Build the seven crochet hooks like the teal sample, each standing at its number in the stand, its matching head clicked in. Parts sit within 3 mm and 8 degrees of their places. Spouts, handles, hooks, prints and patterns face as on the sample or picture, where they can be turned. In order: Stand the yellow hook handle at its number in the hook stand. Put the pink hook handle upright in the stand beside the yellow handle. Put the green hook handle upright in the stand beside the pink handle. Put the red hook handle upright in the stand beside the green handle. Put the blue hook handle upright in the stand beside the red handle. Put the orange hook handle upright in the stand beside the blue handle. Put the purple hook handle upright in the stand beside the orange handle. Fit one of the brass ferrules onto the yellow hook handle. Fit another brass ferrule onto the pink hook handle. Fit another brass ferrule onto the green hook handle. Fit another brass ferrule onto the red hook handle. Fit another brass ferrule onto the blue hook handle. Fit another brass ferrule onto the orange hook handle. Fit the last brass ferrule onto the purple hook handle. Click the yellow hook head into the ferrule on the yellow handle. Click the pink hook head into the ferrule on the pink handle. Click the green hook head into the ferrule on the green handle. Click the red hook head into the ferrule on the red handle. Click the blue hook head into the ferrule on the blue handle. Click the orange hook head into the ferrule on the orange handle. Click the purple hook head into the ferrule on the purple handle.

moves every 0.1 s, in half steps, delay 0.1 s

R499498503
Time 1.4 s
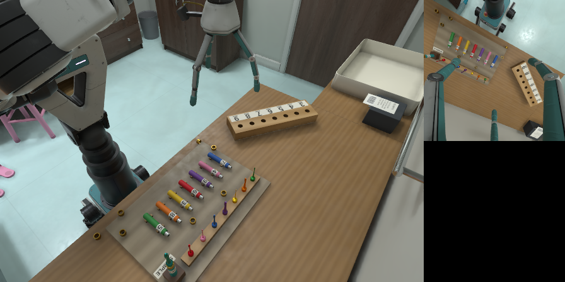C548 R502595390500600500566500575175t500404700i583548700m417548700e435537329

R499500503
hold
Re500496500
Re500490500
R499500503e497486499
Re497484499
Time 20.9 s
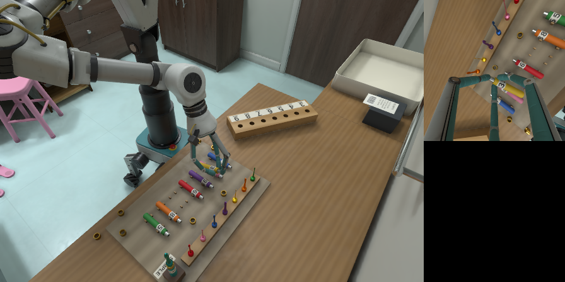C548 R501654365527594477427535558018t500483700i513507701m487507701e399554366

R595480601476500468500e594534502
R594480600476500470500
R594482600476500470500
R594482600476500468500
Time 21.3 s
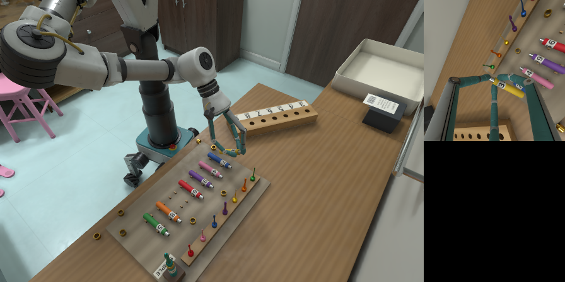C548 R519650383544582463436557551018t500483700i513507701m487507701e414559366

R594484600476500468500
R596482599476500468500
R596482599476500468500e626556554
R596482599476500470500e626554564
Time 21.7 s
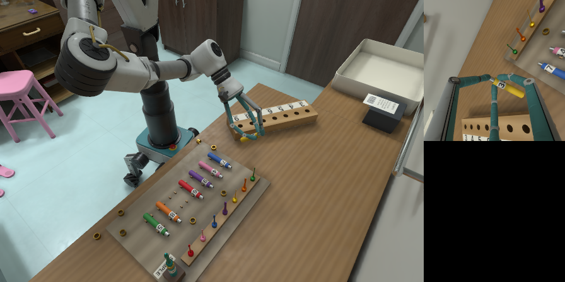C548 R536647398557568453447574542018t500483700i513507701m487507701e435569371

R594484600474500471500e623552574
R595484597474500471500e618552582
R595486597474500469500e610552591
R595484597476500468500e604548598
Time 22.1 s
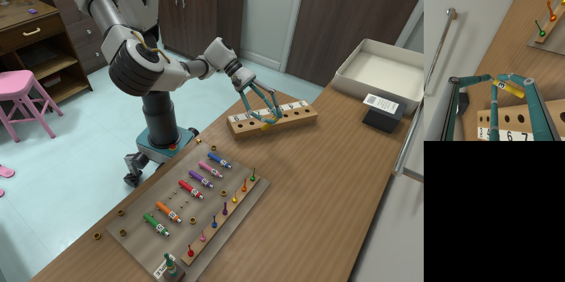C548 R550644411565552445459585533018t500483700i513507701m487507701e456578383

R595484597476500468500e596544605
R595484597476500470500e590540612
R597486596476500470500e584536618
R595488595476500470500
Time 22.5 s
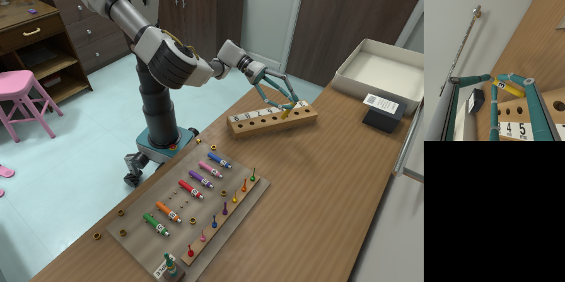C548 R569640429573530439477596519018t500483700i513507701m487507701e473586401

R591494590477500472500
R578506578480498475500
R561516561484498480500
R540522539488498485500
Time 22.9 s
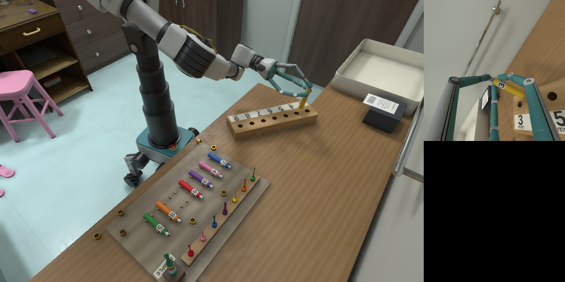C548 R583638442576511436491599507018t500483700i513507701m487507701e485592422

R521522522492498490500
hold
R501506504
hold
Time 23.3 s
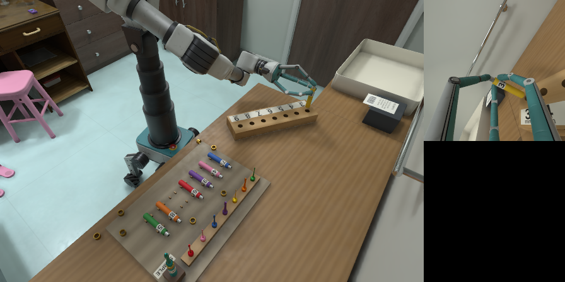C548 R590641448577500436500600500018t500483700i513507701m487507701e486597432

hold
hold
R499498503
hold
R499498503
R498500501
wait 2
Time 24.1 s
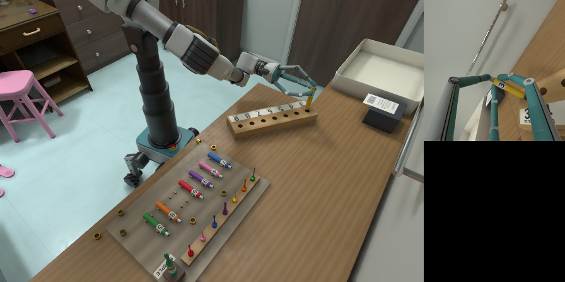C548 R590642448577500436500600500018t500483700i513507701m487507701e486597432

hold
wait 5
R504502500501500502500
R508508499503500503500
R510518498504500505500
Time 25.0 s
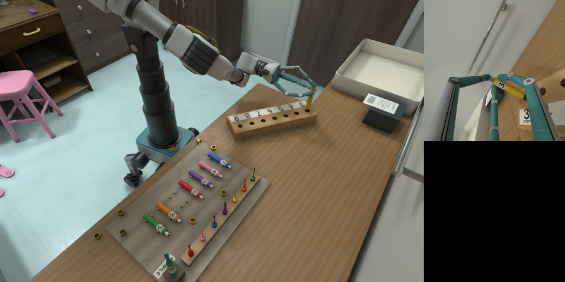C548 R590642448577501436500600501018t500483700i513507701m487507701e486597432

R506526500
R503530501
R499532503
R499532503
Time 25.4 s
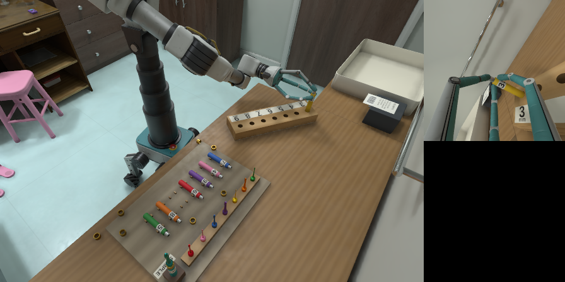C548 R591646448577503436498600502018t500483700i513507701m487507701e486598433

R499532503
R499528503
R500520500
hold
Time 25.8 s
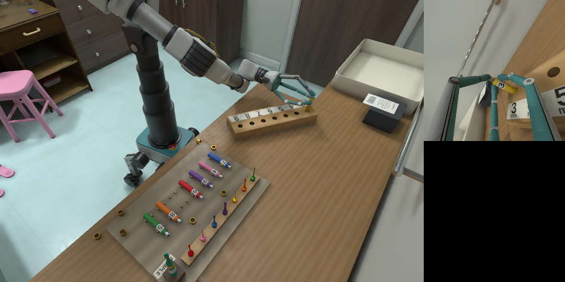C548 R591652448577503436498600502018t500483700i513507701m487507701e485601436

R499504503
hold
hold
hold
Rt500494500i506503500m495503500
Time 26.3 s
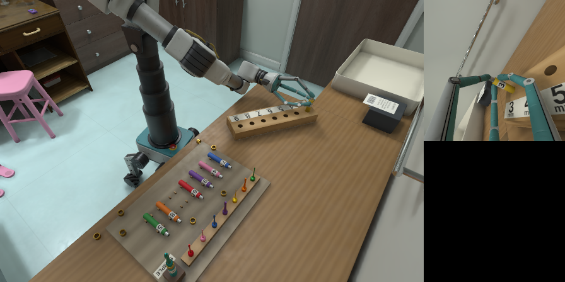C548 R591654447577503436498600502018t500483700i513507701m487507701e484602437

Ri505503499m494503500
Rm494503500
Ri504503500
Ri502501500m499501499
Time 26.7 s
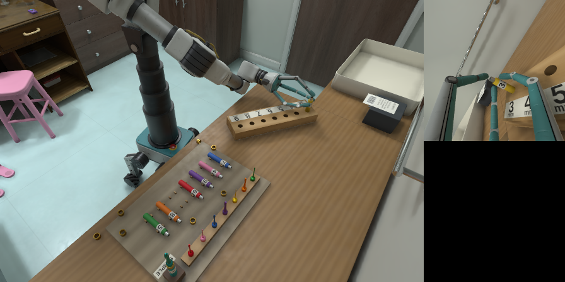C548 R591654448577503436498600502030t500477700i518510700m481511701e484602437

Rt500501500m500500499
hold
hold
hold
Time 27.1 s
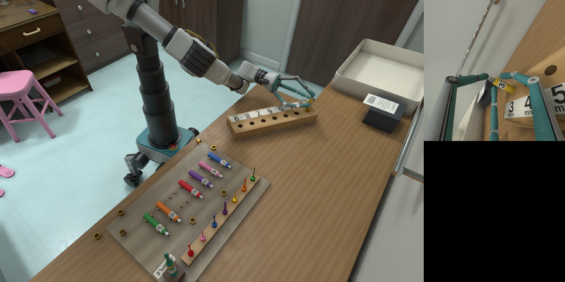C548 R591654448577503436498600502031t500478700i519511700m481511700e484602437

hold
R491494510
R480490516501500502500
R460484519505500507500
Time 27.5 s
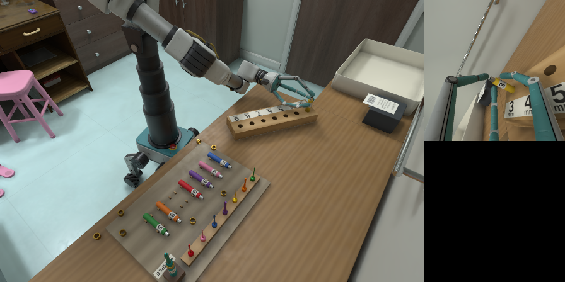C548 R590653448577503436498600502031t500478700i519511700m481511700e484602437

R441482513509500514500
R420486485519500523500
R404492454526500531500
R398496425530502536500
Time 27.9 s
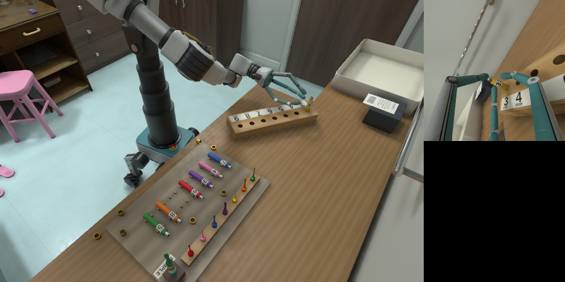C548 R582652449577512437491599507031t500478700i519511700m481511700e482601429

R397500412531502538500e429456358
R402502406532500540500e422450363
R403502406532500540500e413444368
R403506406532500541500e403442376
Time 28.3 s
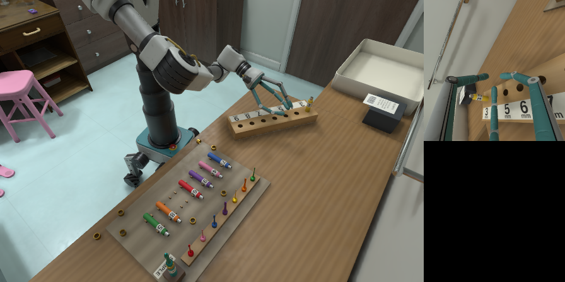C548 R564655433570542442467591526031t500478700i519511700m481511700e472594405

R403504406534500541500
R403506404534500541500
R405506403534500541500
R405508403532500541500
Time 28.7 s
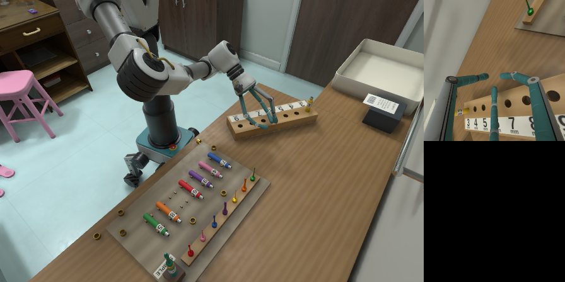C548 R549657420559564451450576540031t500478700i519511700m481511700e455584385

R407506404534500541500
R406508402534500541500
R406508402534500541500
R406510402534500541500e408430464
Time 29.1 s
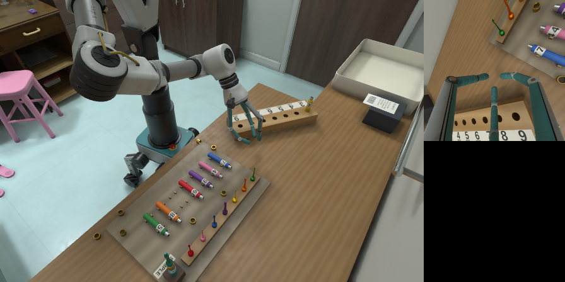C548 R530661402539586468432551554031t500478700i519511700m481511700e436573372

R408510402534500541500
R409510403533500539500
R413510408531500538500
R424508421527500533500
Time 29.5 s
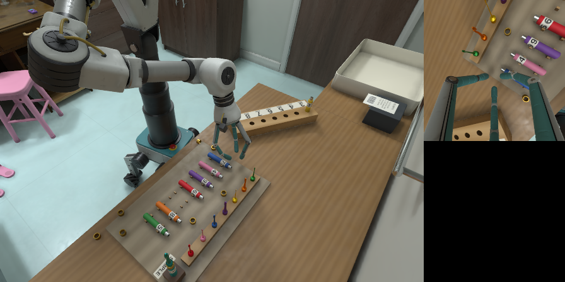C548 R514664386518597485424523560031t500478700i519511700m481511700e422563367

R438508435523500528500
R456504456518500521500
R470502471512500515500
R483500487
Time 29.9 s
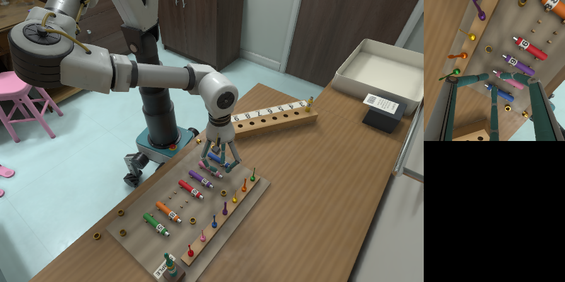C548 R503666376503600498422503562031t500478700i519511700m481511700e417559366

hold
hold
hold
hold
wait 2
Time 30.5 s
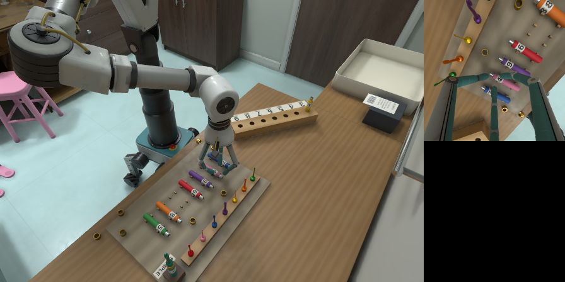C548 R502666375500600500422501562031t500478700i519511700m481511700e416559366

hold
R500508500
R500518500
R499530498
R500536500
R499530503
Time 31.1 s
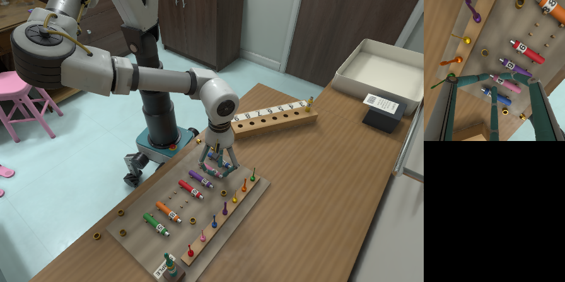C548 R502669374500600500422500562031t500478700i519511700m481511700e417560366

R499522503
R499512503
hold
hold
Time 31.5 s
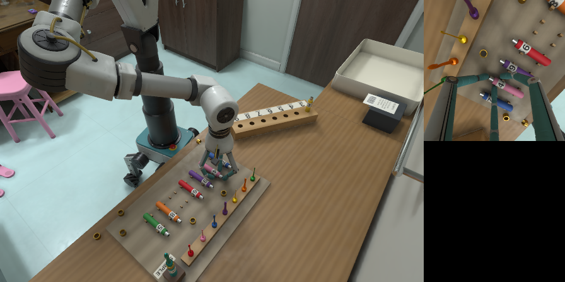C548 R502673374500600500422500562031t500478700i519511700m481511700e418562366

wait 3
Rt500504500i494497500m505497500
hold
Ri494497500m506497500
Rt500501500i494497500m506497500
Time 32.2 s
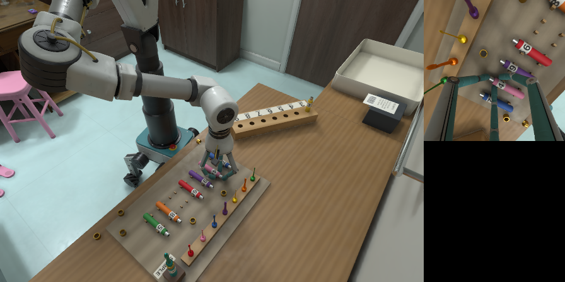C548 R502674374500600500422501562023t500481700i515509700m485509700e418562366

Ri493496499m506497500
Rt500502499i492496498m507497499
Rt500503499i490495497m509496498
Rt500504499i489496496m511496496
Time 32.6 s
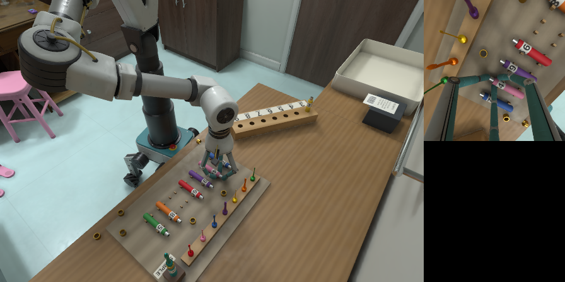C548 R502674374500600500422501562020t500481700i513507701m486507701e418562366

Rt500505499
Ri489497496m512497496
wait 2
R499486503
R500472504499500498500e490486497
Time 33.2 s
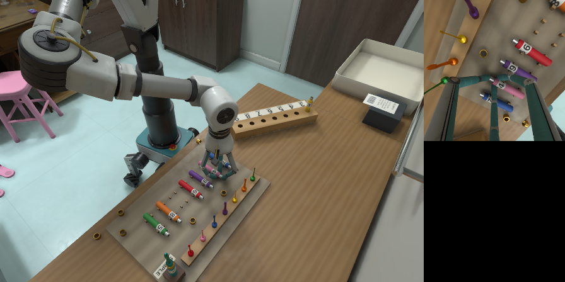C548 R502674374500600500422501562018t500482699i513507700m487507701e418562366

R500448506493502492500e479476495
R505430513486502486500e464474494
R517410530478500476500
R535402549471500468500
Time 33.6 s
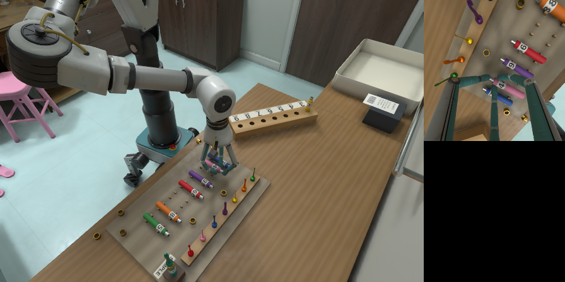C548 R503666375505600495422507562018t500483699i513507701m487507701e415559366

R555408569469500462500
R573424584466500459500
R583446593466500459500
R592462598466500459500
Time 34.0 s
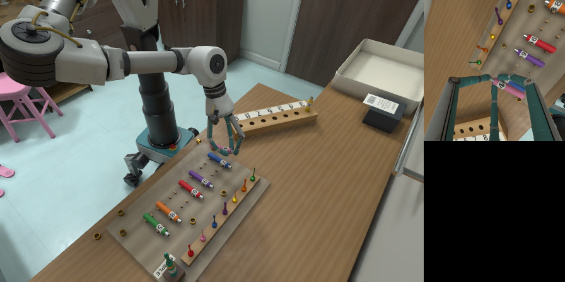C548 R513651384526594478426534559018t500483699i513507701m487507701e413558365

R593474602466502459500e597552520
R596478603465500457500e611556529
R596482603465500457500
R595484601467500457500
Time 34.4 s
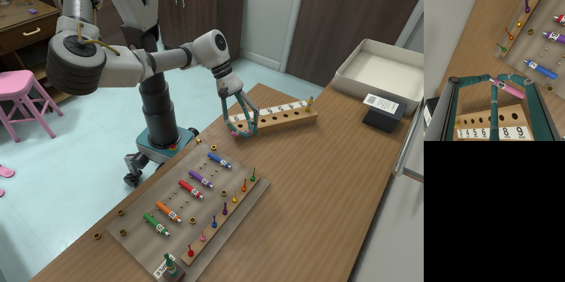C548 R530646399546579460438561549018t500483699i513507701m487507701e429566369

R595486601467500457500
R597486601465500457500
R597486601465500457500e622566589
R597486601465500457500e618560599
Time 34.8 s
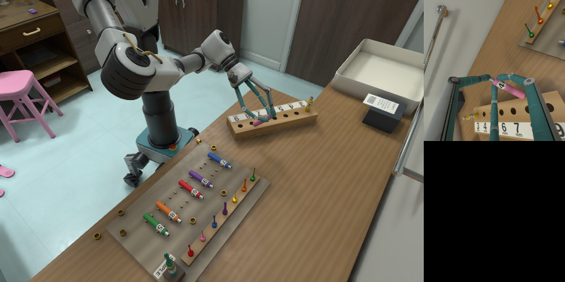C548 R545643413561560448453580538018t500483699i513507701m487507701e450578379

R597488601465500457500e610554609
R596488599466500459500e602552616
R595492597466500459500e592548624
R593498591468498460500e580544624
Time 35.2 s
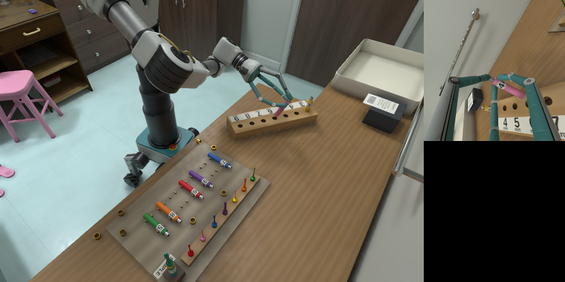C548 R564639430573530438477595519018t500483699i513507701m487507701e469587398

R580508579472498465500e557548615
R564518564477498472500e528558600
R540524541484498480500e509554571
R519524523489498487500
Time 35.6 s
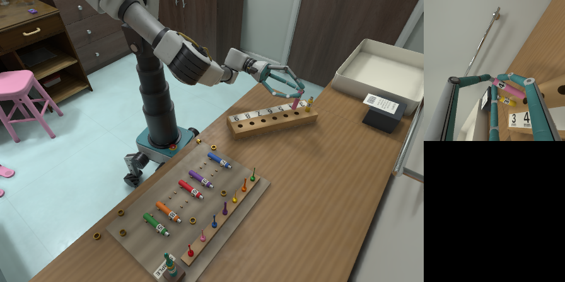C548 R577639443576505435496600504018t500483699i513507700m487507701e480596418

R505516509
R501508504
hold
hold
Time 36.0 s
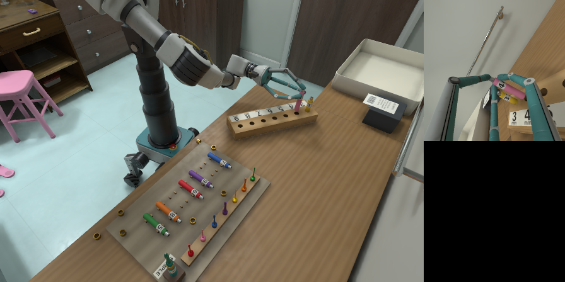C548 R579642444577500436500600500018t500483699i513507700m487507701e480601424

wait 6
R502504499
R503512497
R504522499
R502528499
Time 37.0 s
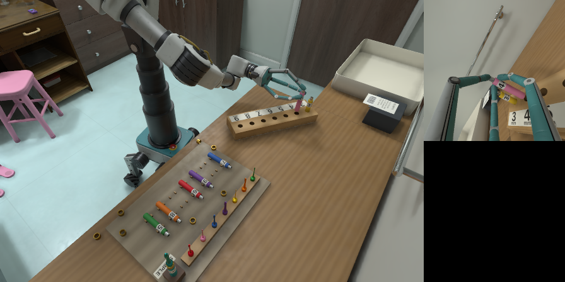C548 R579643444577500436500600500018t500483699i513507700m487507701e480601424

R501530502
R499532503
R501532502
R501532502
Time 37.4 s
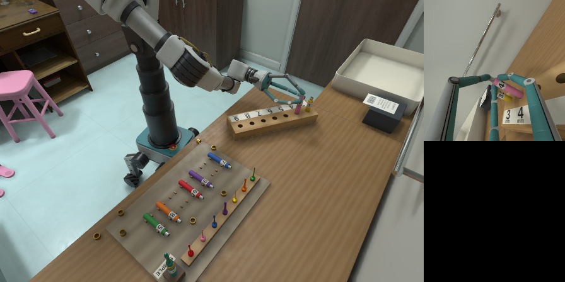C548 R580648444577500436500600500018t500483699i513507700m487507701e479604426

R499526503
R499518503
R499510503
hold
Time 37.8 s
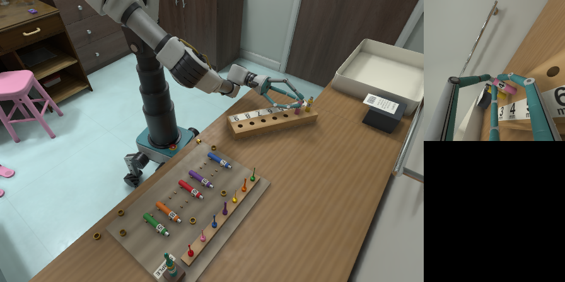C548 R580653444577500436500600500018t500483699i513507700m487507701e478606429

hold
hold
hold
Rt500494500i505503500m495503500
Ri504502499m496502499
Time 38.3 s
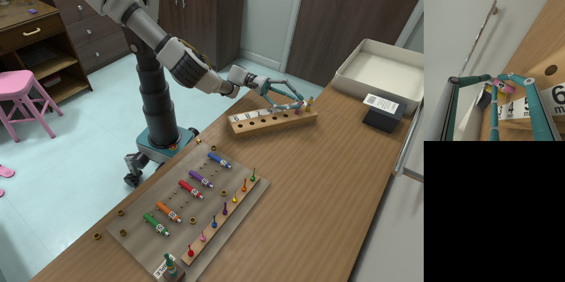C548 R580654444577500436500600500018t500483699i513507700m487507701e478607429

Ri504502499m496502499
Ri505503500m495503500
Rt500501500i503502500m497502500
Ri501501500
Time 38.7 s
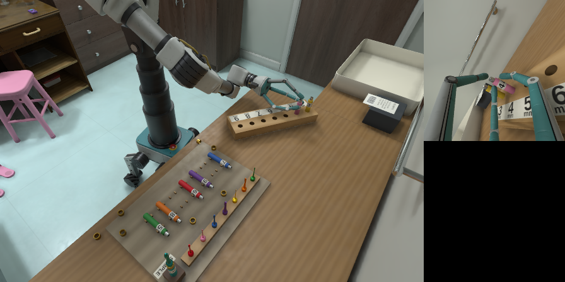C548 R580654444577500436500600500030t500477699i518510700m482510700e478606429

hold
hold
hold
hold
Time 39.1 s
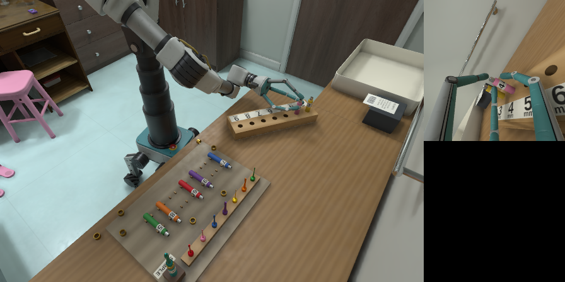C548 R580654444577500436500600500032t500478699i520511700m481511700e478606429

R490494508m501500500
R480490516e489508493
R459486517503500503500e477514479
R440482509507500508500
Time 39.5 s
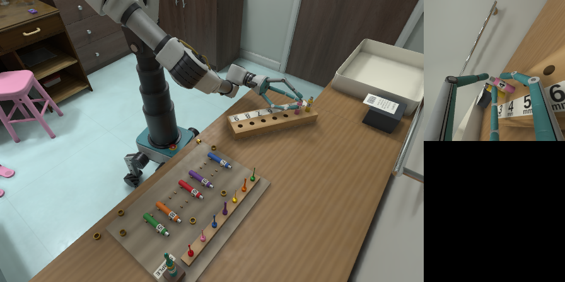C548 R578653445577500436500600500031t500478699i519511700m481511700e477607428

R418484481514500516500
R405488445519500523500
R401494415522500526500
R402498402523502528500e416460371
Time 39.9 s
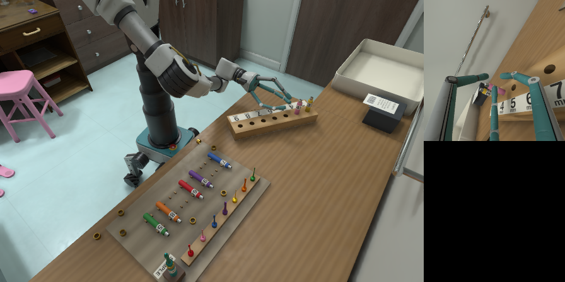C548 R567652442577511437492599507031t500478699i519511700m481511700e471607417

R404502397523502528500e409454376
R406502396524502530500e403446382
R406502394524500530500e394440386
R406502394524500530500e386432393
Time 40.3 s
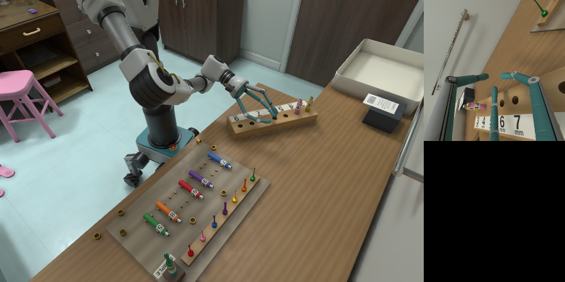C548 R549654423572534440473594522031t500478699i519511700m481511700e456600396

R406502394524500530500e381426401
R407502393524500530500e374422412
R407502393524500530500e369416422
R407502393524500530500
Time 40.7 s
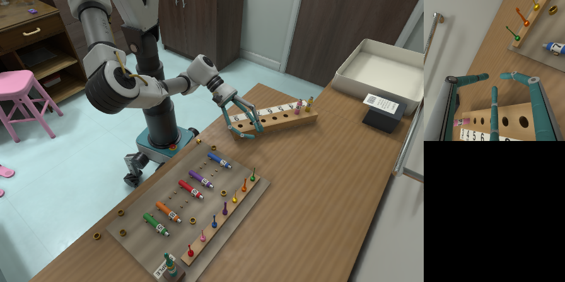C548 R533657405565554446458584534031t500478699i519511700m481511700e437588379

R407502393526500529500
R408502395526500529500
R409502393526500529500
R409504393524500530500
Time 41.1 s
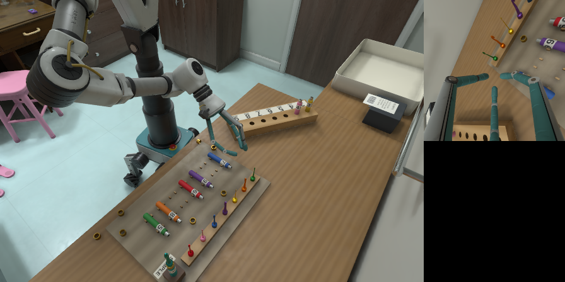C548 R518659387554571455445570545031t500478699i519511700m481511700e415574369

R409504393524500530500
R409504393524500530500
R409504391526500529500
R411504390526500529500
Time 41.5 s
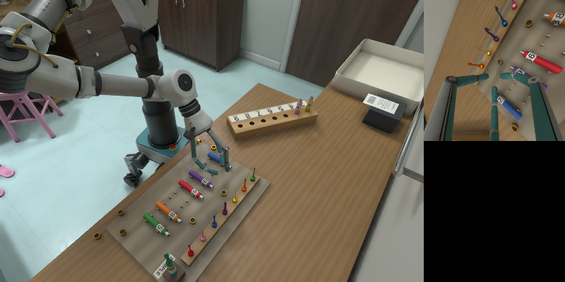C548 R502661369541585466434553553031t500478699i519511700m481511700e396563367

R411506390524500532500
R411506392524500532500
R409506393524500532500
R409506393526500529500
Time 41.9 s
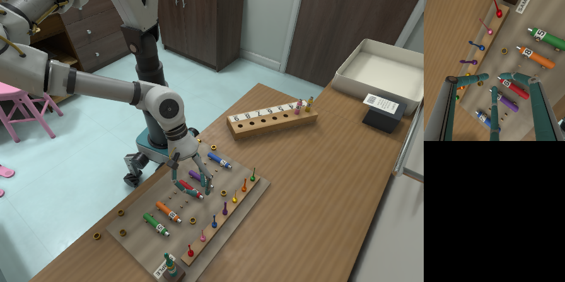C548 R486663351525594479426533559031t500478699i519511700m481511700e386556368

R411506396526500529500e508486497
R417506401523500528500e521490494
R428506416520498525500e534492489
R440504430516498520500
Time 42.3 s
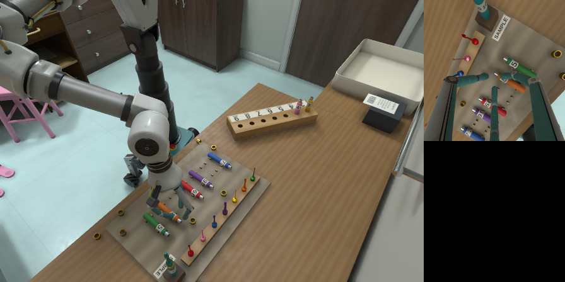C548 R471665334509599492423512562031t500478699i519511700m481511700e385554368

R457500452512498515500
R469498469508500510500
R484498485
hold
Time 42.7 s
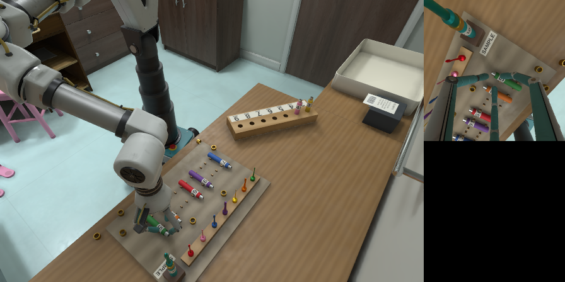C548 R464666326501600500422501562031t500478699i519511700m481511700e389553367

hold
hold
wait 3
R498508505
R496518506
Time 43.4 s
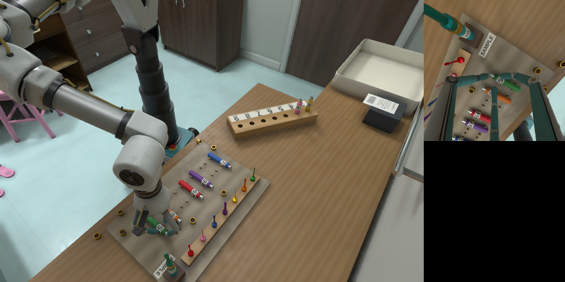C548 R463666325501600500422501562031t500478699i519511700m481511700e390553367

R495530504
R497534503
R499530503
R499522503
